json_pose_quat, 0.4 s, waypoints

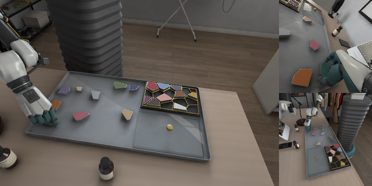R 319 -541 23, -1 0 -100, 100 -9 -1, 36, tips 15 11 124, 15 82 125, 7 43 74, -10 40 66, -21 39 60. Base. Camera 787 -681 544, -38 61 -70, 82 57 5
{"arm": {"position": [0.319, -0.541, 0.023], "rotation": [0.002, -0.737, -0.676, 0.003], "gripper": 0.036, "thumb": [0.015, 0.011, 0.124], "index": [0.015, 0.082, 0.125], "middle": [0.007, 0.043, 0.074], "ring": [-0.010, 0.040, 0.066], "little": [-0.021, 0.039, 0.060]}, "base": [0.000, 0.000, 0.000]}

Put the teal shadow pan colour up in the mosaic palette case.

{"arm": {"position": [0.320, -0.541, 0.022], "gripper": 0.029, "thumb": [0.015, 0.016, 0.124], "index": [0.015, 0.077, 0.125]}}
